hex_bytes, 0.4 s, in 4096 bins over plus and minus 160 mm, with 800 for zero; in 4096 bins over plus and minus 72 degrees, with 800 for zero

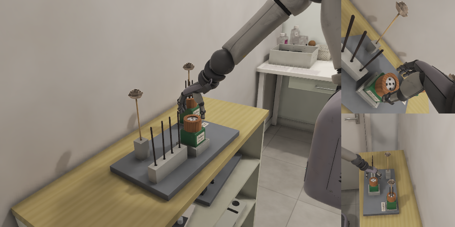R 48 390 814, -1 100 -1, -80 0 61, 68, tips 12 -1 104, 18 80 106, 3 80 105, -11 80 102. Base. Camera 548, -2 43 90, 100 5 0

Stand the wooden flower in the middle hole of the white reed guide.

7F97FE7B8800800800276800800800800800800800800800800800800800800800
